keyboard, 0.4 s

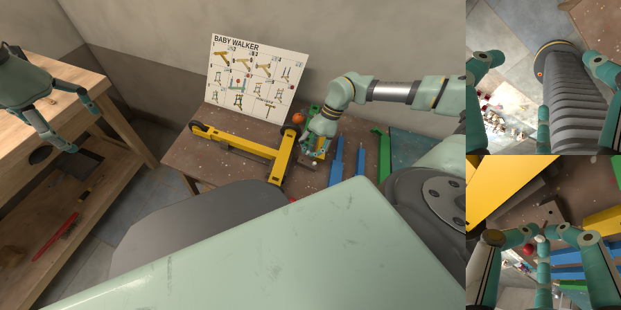R 288 561 355, -16 94 -30, 99 17 -1, 11, tips 0 -15 146, 9 5 144, -13 8 146. L -362 299 252, 0 100 0, 53 0 85, 104, tips 0 61 147, 52 -30 147, -52 -30 147. Base. Camera 648, 0 86 51, 100 0 0

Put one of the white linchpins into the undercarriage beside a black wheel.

R> d12 r3 w20 q1 j1 x11
